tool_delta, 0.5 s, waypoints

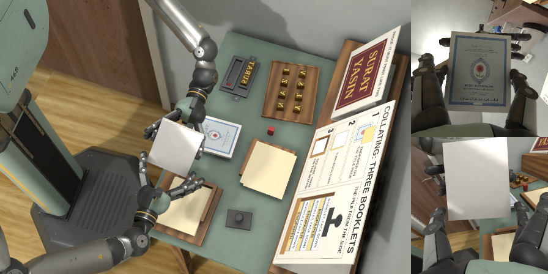R -151 1245 526, 32 10 94, 91 23 -34, 126, tips 0 -76 145, 23 102 129, 0 74 147, -23 102 129. L -125 1205 574, -35 3 -94, 92 23 -33, 115, tips 0 67 146, 23 -87 141, 0 -65 148, -23 -87 141. Base. Camera 1413, -3 90 44, 100 4 0

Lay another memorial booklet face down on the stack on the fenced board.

R500499501500500500476t500510501i500499500m500490500r500500500 L500500500500500500485t500480503i500500500m500532503r500500500 B500500500
